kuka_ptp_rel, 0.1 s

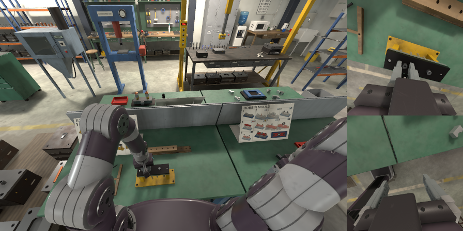R joints 60 12 24 103 0 41 -60, 239 -500 258, 0 0 -100, 0 -100 0, 94. L joints -9 13 36 119 0 11 20, 327 146 151, 1 0 -100, 19 -98 0, 21. Torso joints 827. Base. Camera 24 -3 858, 72 -1 -69, -2 -100 0

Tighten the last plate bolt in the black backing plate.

L: PTP_REL {A1 0.00, A2 0.16, A3 -0.16, A4 0.11, A5 0.12, A6 -0.12, A7 12.25}
